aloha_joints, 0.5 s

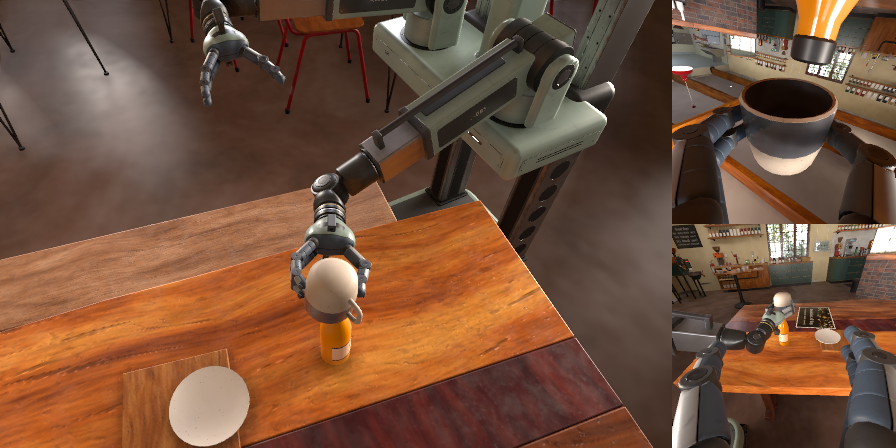R joints 8 95 136 77 -95 4, 615 -7 1117, 6 97 -22, 100 -7 -1, 126, tips 0 -75 146, 12 74 147, -12 74 147. L joints 3 72 84 71 65 -150, 638 411 1004, 45 88 15, -88 46 -9, 76, tips 0 50 146, 12 -44 146, -12 -43 146. Torso joints 616. Camera 821 777 1678, -29 -55 -78, -89 46 1
[0.054, 1.253, 0.084, 1.238, 1.134, -2.615, 0.60, 0.000, 0.050, 0.146, 0.012, -0.044, 0.146, -0.012, -0.043, 0.146, 0.135, 1.655, 0.136, 1.353, -1.656, 0.077, 1.00, 0.000, -0.075, 0.146, 0.012, 0.074, 0.147, -0.012, 0.074, 0.147, 0.616]

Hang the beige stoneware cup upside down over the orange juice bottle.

[0.063, 1.227, 0.080, 1.201, 1.136, -2.672, 0.48, 0.000, 0.022, 0.142, 0.012, -0.023, 0.143, -0.012, -0.023, 0.143, 0.135, 1.654, 0.136, 1.353, -1.656, 0.077, 1.00, 0.000, -0.075, 0.146, 0.012, 0.074, 0.147, -0.012, 0.074, 0.147, 0.616]
